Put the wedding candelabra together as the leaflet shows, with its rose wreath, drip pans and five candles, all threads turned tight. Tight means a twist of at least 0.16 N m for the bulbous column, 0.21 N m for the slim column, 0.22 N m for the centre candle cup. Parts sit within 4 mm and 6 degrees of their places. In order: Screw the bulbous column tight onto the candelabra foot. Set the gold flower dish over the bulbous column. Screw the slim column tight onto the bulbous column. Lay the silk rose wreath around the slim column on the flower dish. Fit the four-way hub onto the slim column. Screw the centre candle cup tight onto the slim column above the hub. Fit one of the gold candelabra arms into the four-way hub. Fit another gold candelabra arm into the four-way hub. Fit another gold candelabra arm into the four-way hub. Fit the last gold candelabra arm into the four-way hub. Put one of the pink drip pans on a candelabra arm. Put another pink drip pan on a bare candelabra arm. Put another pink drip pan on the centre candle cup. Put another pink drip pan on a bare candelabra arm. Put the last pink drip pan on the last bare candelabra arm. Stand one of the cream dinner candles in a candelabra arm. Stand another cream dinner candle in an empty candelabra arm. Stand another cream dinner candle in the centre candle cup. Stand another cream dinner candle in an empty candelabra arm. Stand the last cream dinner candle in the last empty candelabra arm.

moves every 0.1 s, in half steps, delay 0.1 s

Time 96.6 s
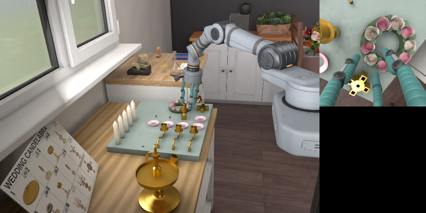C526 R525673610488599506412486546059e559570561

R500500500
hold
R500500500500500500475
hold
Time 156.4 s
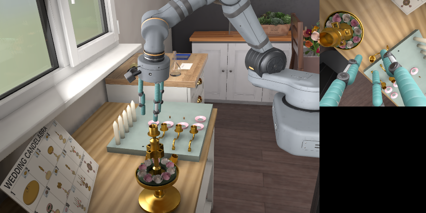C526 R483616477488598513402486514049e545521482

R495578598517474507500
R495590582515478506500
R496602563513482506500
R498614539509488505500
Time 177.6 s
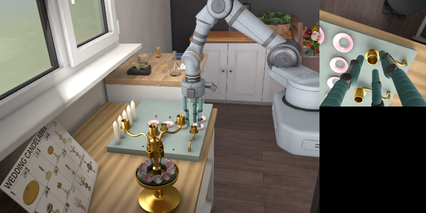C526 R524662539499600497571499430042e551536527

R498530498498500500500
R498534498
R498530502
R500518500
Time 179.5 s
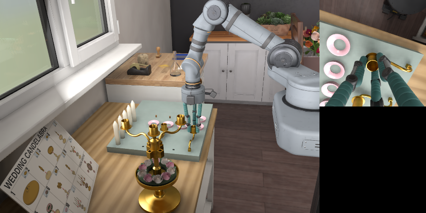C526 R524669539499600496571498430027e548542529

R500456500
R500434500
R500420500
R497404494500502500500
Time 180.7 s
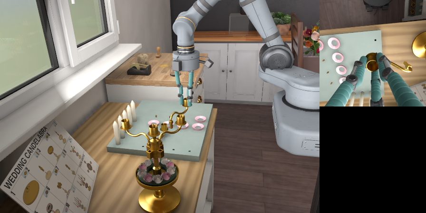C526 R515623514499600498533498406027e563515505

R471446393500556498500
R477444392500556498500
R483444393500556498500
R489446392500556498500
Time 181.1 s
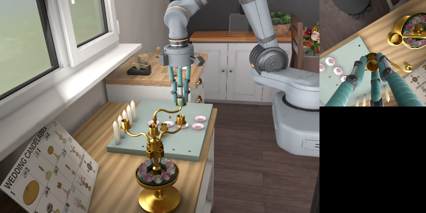C526 R509611491499600499492499400027e562512493

R495446391500556500500
R499446391500554500500e502498461
R505444390500554498500
R511446393500554498500
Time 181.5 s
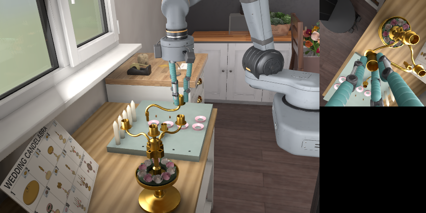C526 R507599466499600500451499413027e563510483

R515448390500556500500
R517450390500556500500
R517456392500554498500
R517494400500550498500
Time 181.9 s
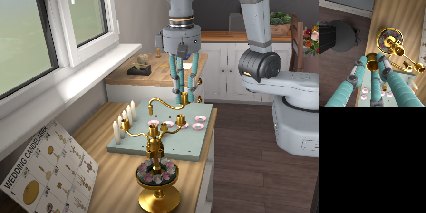C526 R510587442499600500420499440027e561510472

R513542415500544500500
R508582448500526500500
R503602481498510500500
R498596502
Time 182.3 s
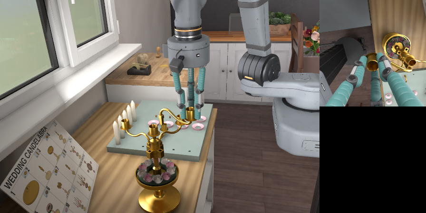C526 R513594424500600501406501467027e557511461

R495578509
R491554509
R488534514
R490516512
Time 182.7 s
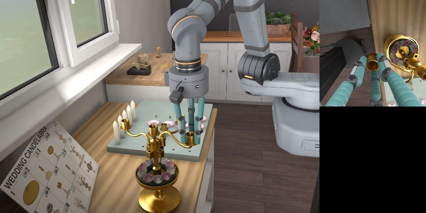C526 R512611425500600500405500468027e553513459

hold
hold
hold
hold
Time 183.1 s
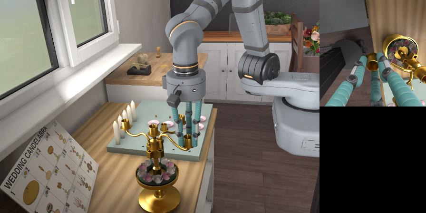C526 R511613426500600500405500468027e552513459

R498502502500500502500
R496504503
R496506503502500502500
R496506503
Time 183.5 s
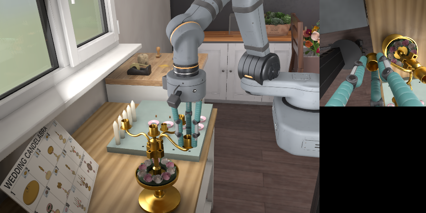C526 R510613426499600500405499468027e552513460

R498508500500498502500
R500508500
R502510502
R500510500
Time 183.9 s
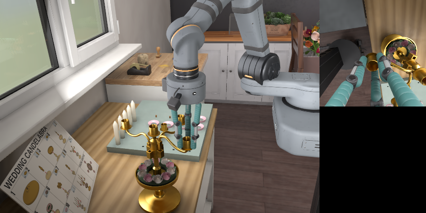C526 R510615427498600501406498467027e552514459

R500510500
R500510500
R500510500
R500510500
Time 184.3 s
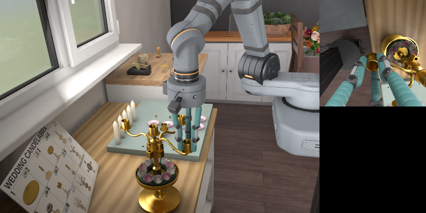C526 R510618427498600501406498467027e551514458

R500510500
R500510500
R500510500
R500510500
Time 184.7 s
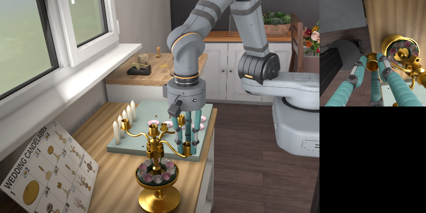C526 R510620427498600500406498467027e550515458

hold
hold
hold
R500502500500500500514
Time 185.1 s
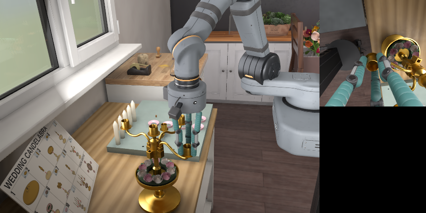C526 R510621427498600501406498467027e550515457

hold
hold
hold
hold
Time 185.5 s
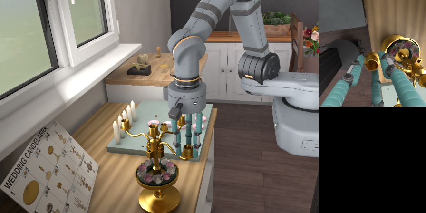C526 R510621427498600501406498467041e550515457

hold
R500490500
R500468500
R499446506500502500500
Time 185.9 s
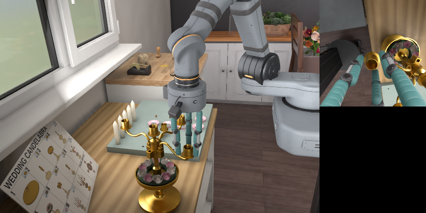C526 R510620427498600501406498467041e550515458

R495432519500504500500
R489440544498508498500
R481472582496514499500
R475500611494518499500
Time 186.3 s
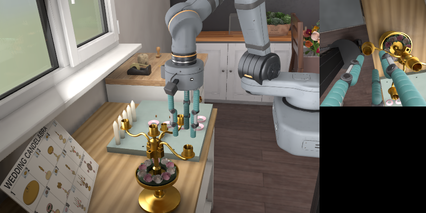C526 R508607433498600499404498472041e555512464

R472510620492518501500
R474510616492518501500
R476510615494520499500
R474510616494520499500
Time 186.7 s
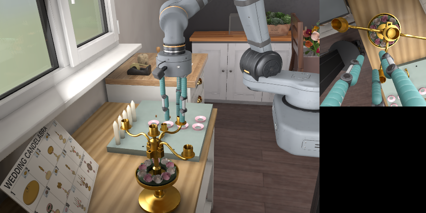C526 R503609459497600494401496485041e557511477

R472510616494518501500
R472512616494518501500e485516561
R472510616494520501500
R474510616494520499500
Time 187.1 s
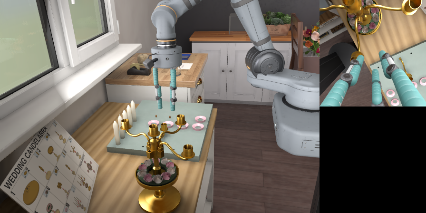C526 R497611485497599489400497500041e554514490

R472510616494518499500
R471512614494518499500
R472516616494520499500
R475530609494518501500
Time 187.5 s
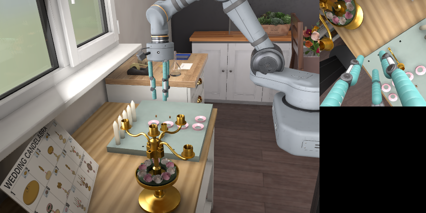C526 R491613511496599483401499514041e547520504

R478556595496516501500
R483582572498512500500
R488604540498506500500
R494616515500504502500
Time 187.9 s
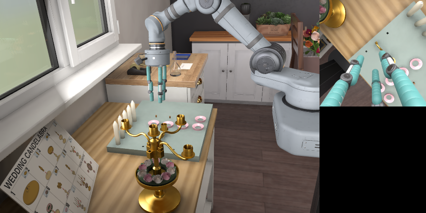C526 R487628530496598480403501525041e539530518

R498620502
R500612498
R499602496
R499584496
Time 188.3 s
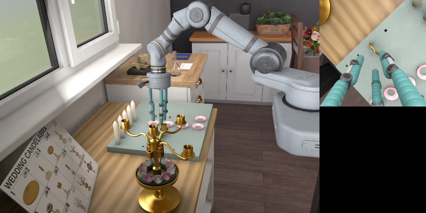C526 R487653531495598479403501526041e532543523

R499558496
R499532496
R499514496
hold
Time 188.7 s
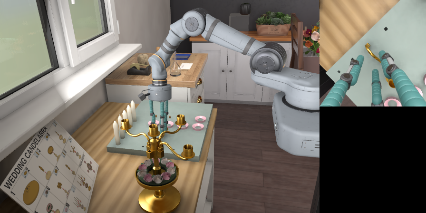C526 R487664531495598480403500526041e528550525

hold
hold
R500514502500500500488
R500528502e499526508
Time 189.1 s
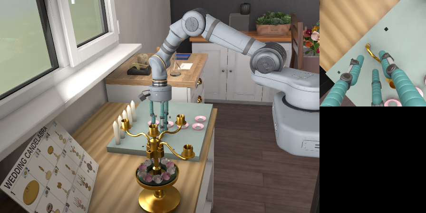C526 R487664530494598480403500526041e528550525

R500536502
R500534502
R500530500
R500522500
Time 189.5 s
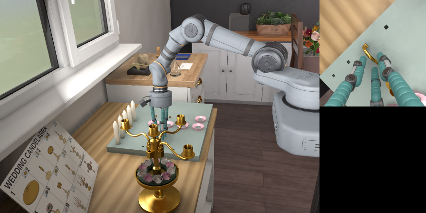C526 R487672531495598480403500526029e527556527

R500512500
hold
R500500500
hold
R500500500500500500477
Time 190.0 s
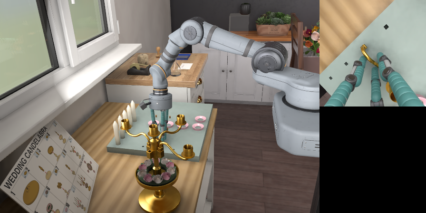C526 R487674531494598480403500526029e526558527

hold
hold
hold
hold
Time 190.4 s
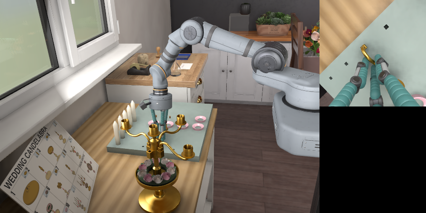C526 R487674531495598480403500526015e526558527

hold
hold
hold
R500496500
R500478500
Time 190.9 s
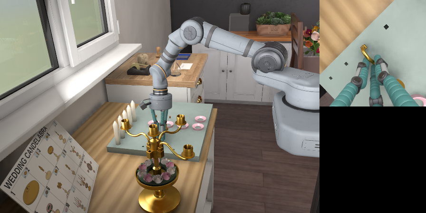C526 R487674531495598480403500526014e526558527

R500454500
R500434500500498500500
R499424494502494500500
R495418466504474501500
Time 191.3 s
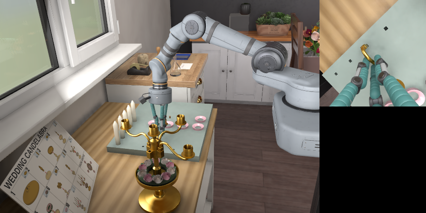C526 R487665531494598480403499525014e528552526

R492416434507450505500
R489422415509436507500
R486428409511430504500
R486432409511426502500
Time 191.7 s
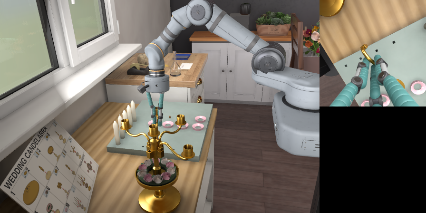C526 R485648519495599484400494494014e531538515

R483432407509426503500
R485432407509426503500
R485430407508426501500
R486432409508428499500
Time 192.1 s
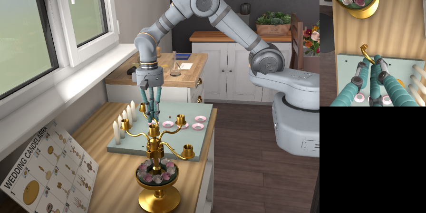C526 R482632499500600491419494441014e533529499

R486432409506428499500
R484432409506428497500
R484430409506428497500
R484432409505428495500
